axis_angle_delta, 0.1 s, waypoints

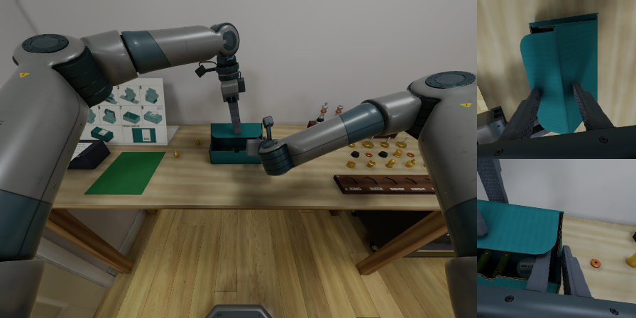R 675 -91 97, 92 0 -40, 0 -100 -1, 18. L 673 4 162, 2 -14 -99, 100 2 2, 57. Base. Head 0 40. Camera 140 -1 452, 76 0 -65, 0 -100 0

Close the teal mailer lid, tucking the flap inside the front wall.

right position: -4.9 -0.8 2.4; rotation: 0.02 0.97 -0.26 0.9
left position: 0.1 0.0 -0.1; rotation: 0.02 -0.97 -0.24 0.2; gripper: 5.6
base: 0.0 0.0 0.0
head: -0.8 -0.2
